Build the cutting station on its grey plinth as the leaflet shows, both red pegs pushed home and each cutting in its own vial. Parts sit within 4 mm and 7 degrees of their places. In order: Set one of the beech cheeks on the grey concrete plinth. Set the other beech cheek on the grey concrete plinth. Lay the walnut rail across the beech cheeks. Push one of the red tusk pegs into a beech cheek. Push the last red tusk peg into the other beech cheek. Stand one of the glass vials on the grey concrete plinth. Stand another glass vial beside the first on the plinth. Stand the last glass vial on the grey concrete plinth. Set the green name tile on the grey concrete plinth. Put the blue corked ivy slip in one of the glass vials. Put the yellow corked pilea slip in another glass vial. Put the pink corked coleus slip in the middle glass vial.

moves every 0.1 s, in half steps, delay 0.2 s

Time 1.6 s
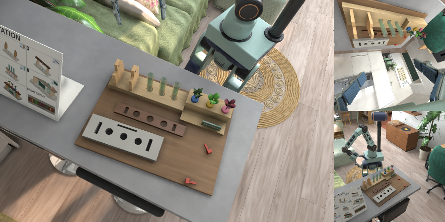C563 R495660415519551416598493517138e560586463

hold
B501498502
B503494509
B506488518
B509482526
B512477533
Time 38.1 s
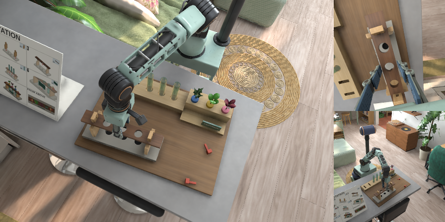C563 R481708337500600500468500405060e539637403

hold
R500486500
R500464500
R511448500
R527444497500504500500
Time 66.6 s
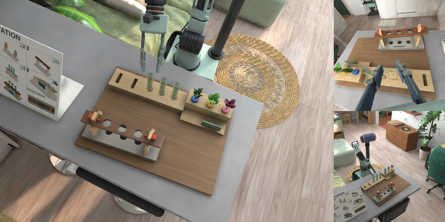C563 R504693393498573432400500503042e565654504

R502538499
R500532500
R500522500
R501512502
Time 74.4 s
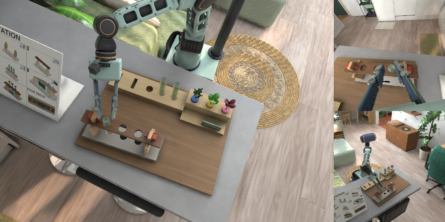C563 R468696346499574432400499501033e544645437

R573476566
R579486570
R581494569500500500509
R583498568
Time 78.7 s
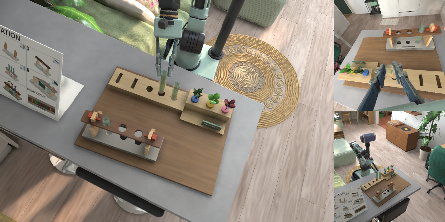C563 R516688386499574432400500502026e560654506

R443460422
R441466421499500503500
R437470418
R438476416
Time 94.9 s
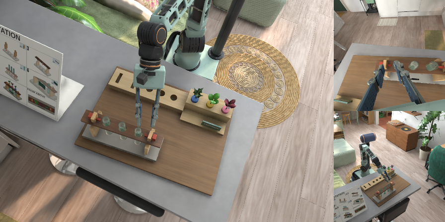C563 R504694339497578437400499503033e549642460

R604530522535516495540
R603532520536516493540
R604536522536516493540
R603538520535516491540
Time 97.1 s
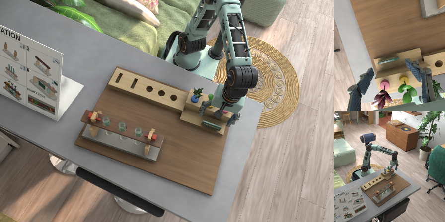C563 R569715352500600499406500533100e561644440

R502538499498502501500
R502546499e507500501
R500544500e509500500
R500536500
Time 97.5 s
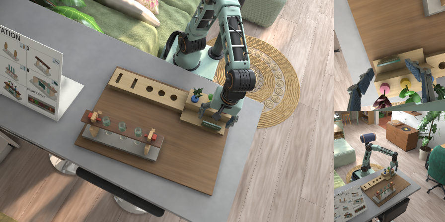C563 R569721352500600499406500534100e561644440

R500526500
hold
R500504500
hold
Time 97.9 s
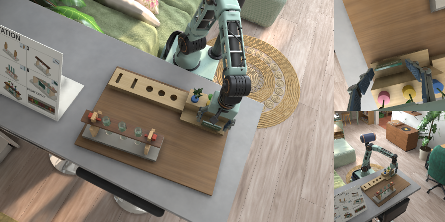C563 R569727352500600499406500534100e562645440

R500500500500500500470
hold
hold
R500502500
hold
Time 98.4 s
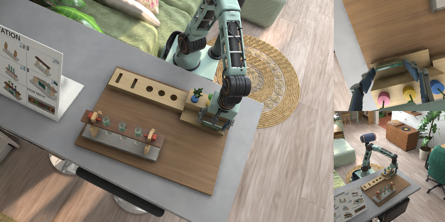C563 R569727352500600499406500534086e562645440

hold
hold
hold
R500482500
R500462500
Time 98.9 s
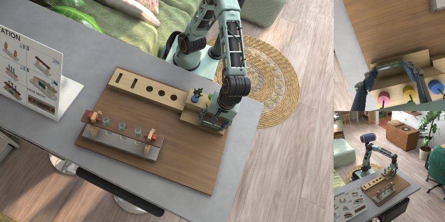C563 R569727352500600498406501534079e562645440

R491450500
R475450498
R448450497
R423452495500498500500
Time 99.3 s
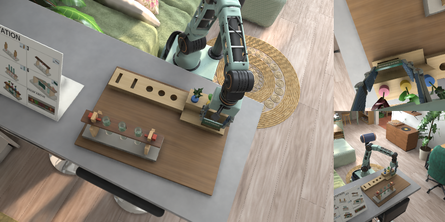C563 R566718352500600499406500534079e561644441

R408460495
R401470494
R396474494
R395476494501498502500
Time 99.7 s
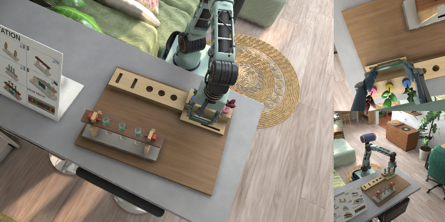C563 R548709351500600499406501533079e558644439

R395478494
R395482494
R395484494501500502500
R395484494
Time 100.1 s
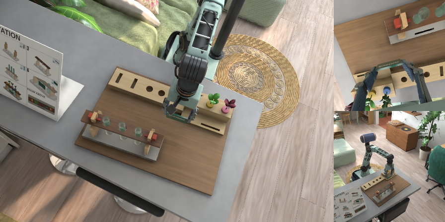C563 R525704350500600499405500532079e554646432

R395486494501498502500
R392488493
R396490494
R405492494e455534448
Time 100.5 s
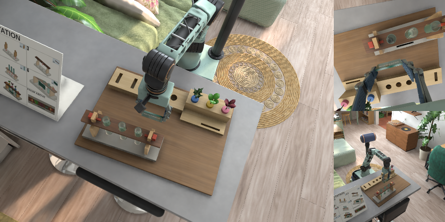C563 R504701349500600500405500531079e550649424

R426496496
R450500496
R476500500
hold
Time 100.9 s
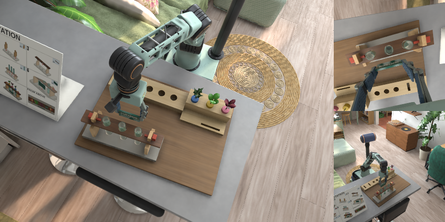C563 R486700348500600500405500531079e540656414

R500500500
hold
R500502500
R502514499
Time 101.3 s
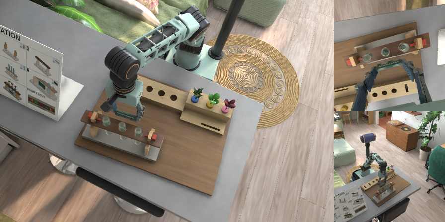C563 R484700348499600500405499531079e538658413

R502528499497500499500
R502544499
R500554500
R500560500
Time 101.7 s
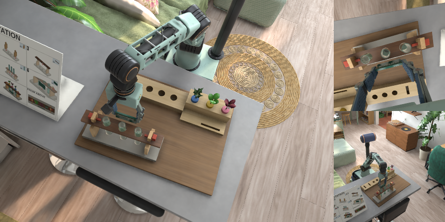C563 R484706348500600499405500531079e540656414

R500560500
R501552502
R500540500
R500520500
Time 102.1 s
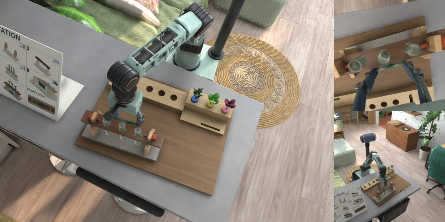C563 R484717348500600499405500531079e541655415

R500506500
hold
hold
hold
R500500500501500502500
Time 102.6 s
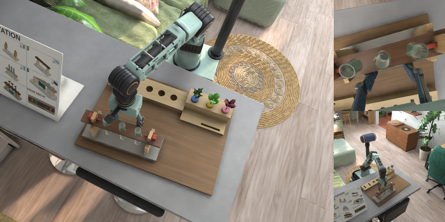C563 R484721348500600499405500531079e542655415

R500502500
R502506499
R502510499
R500510500
R500510500
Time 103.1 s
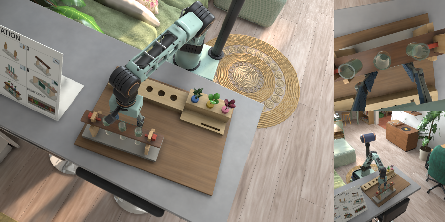C563 R484722348499600499405499531079e542655415

R500510500
R500510500
R500510500
R500510500
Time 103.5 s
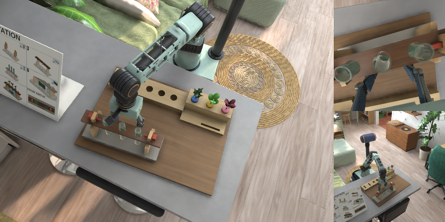C563 R484724348499600499405499531079e542655415

R500510500
R500508500
R500506500
hold
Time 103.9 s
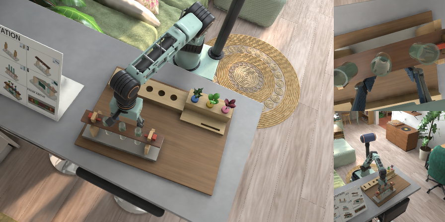C563 R484727348499600499405499531079e542655415

hold
R500502500500500500513
hold
hold
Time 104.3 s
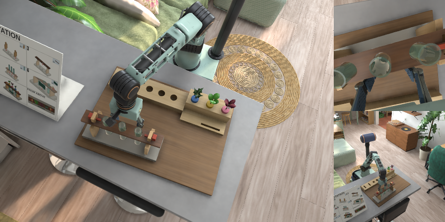C563 R484727348499600499405500531079e542655415

hold
R500488500
R500468500
R500446500
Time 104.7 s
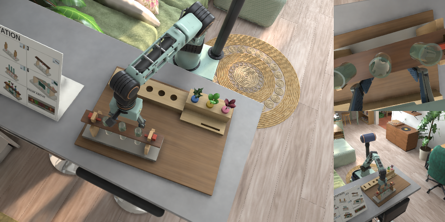C563 R484727348499600499405500531092e542655415

R500432500
R500426500
R500424500
R503430503
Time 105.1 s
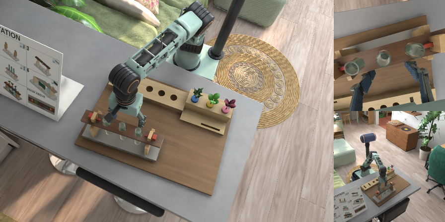C563 R484715348499600499405499531092e541655416

R510440509498500501500
R527448521495500502500
R549454537490500502500
R567458551483500506500
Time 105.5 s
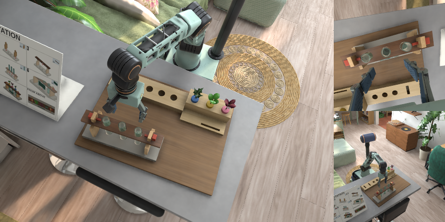C563 R485702349499600498405499531092e540655416

R575466556477500508500
R581474558473500508460
R500500500500500500460
R465508476512500497460
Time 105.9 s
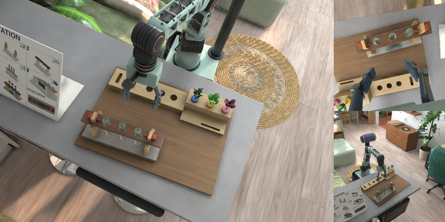C563 R499693359494599485405499531092e549644440

R476518471511500495466
hold
hold
R498502496
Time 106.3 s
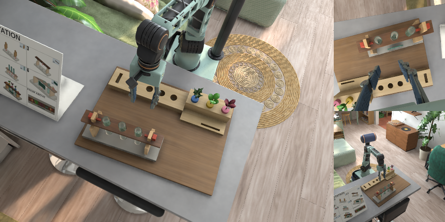C563 R499692359494599485405499532046e549644440

R508484508498500501500
R518470516496500502500
R542468531491500504500
R565474548483498506500
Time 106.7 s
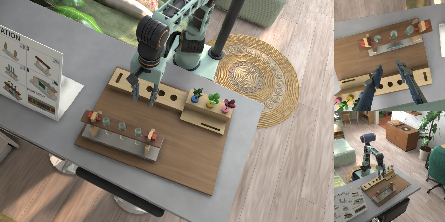C563 R499691359494599485405499532046e550644441

R580484561475498509500
R582496562471500509500
R495504494502500499500
R502504499
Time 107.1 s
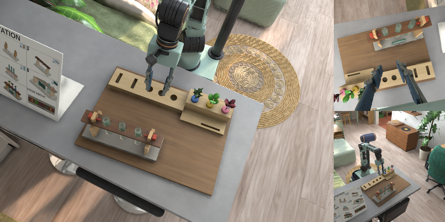C563 R511686368491596474405499531046e550642463

R502498504500500500500
hold
hold
hold
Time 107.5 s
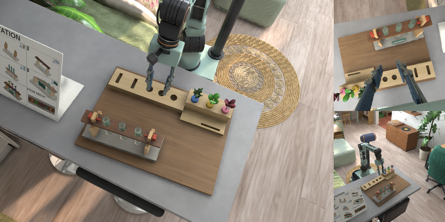C563 R510686367491596475405499531046e550642462

hold
Re491500504
hold
Re484502507
hold
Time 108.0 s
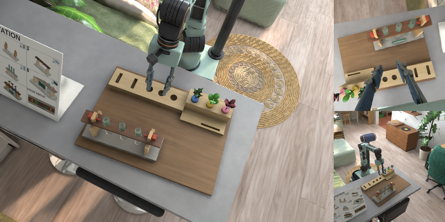C563 R510686367491596475405499531046e549642463

Re482502508
Re476502511
Re475504509
Re475504509
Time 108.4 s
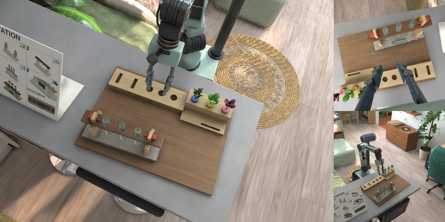C563 R510686367491596475405499531046e546642464

R500498500e471504509
Re467506508
Re462508508
Re458510508
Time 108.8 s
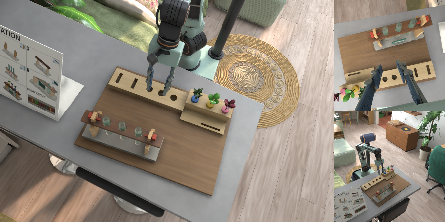C563 R510686367491596475405499531046e540643465

Re453512508
Re448516506
Re453514503
hold
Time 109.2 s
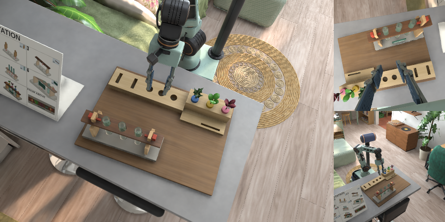C563 R510686367491596475405499531046e528646467

hold
hold
R512492508498500501500
R526484519496500502500
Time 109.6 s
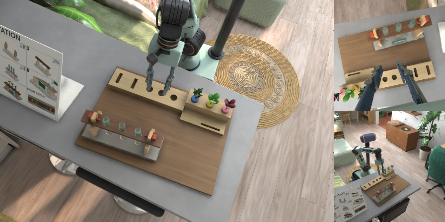C563 R510686367491596475405499531046e525647467

R547488536491500504500e480516553
R563498548483500506500e466528581
R575506556475500507500e464538597
R583514559471498509500e469542597
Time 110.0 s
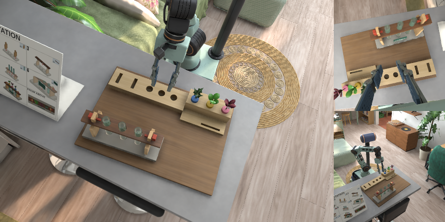C563 R518684373489595470405498531046e521650478

R586522556471498509500e476544589
R586528551471498509500e484542577
R586536545470498507500e490540566
R582544536472498506500e496534554
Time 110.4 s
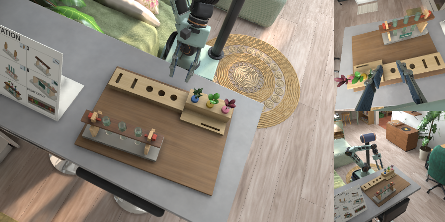C563 R535688385482584450405498531046e516659498

R566550516478498505500e504518533
R552552499484498503500e509506516
R533546485492498501500e511496500
R516534482497498499500e509490491
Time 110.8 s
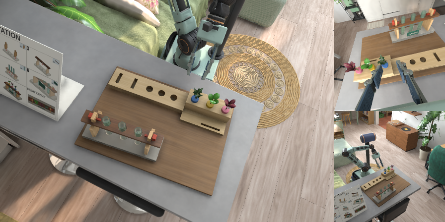C563 R550696391477572435405499531046e516664506

R507518486
hold
R500500500500500500500
hold
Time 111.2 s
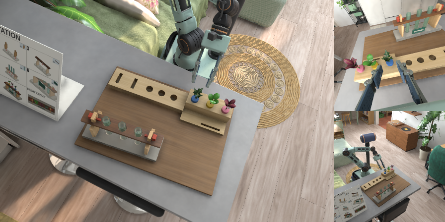C563 R555703388477569431405499531046e519662506

hold
R493516484
R488532468499500498500
R486540458
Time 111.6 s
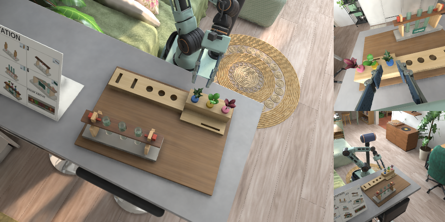C563 R555703388477569431405499531046e519662506

R487540460
R488534468e511484480
R493524479e506490484
R497510488
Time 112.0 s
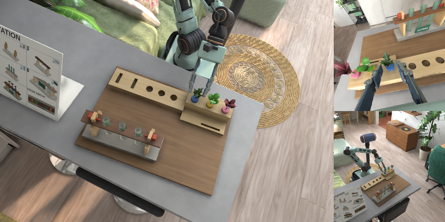C563 R552712379478569432405500531046e523658501

R498502496
hold
R501500502500500500482
R500500500
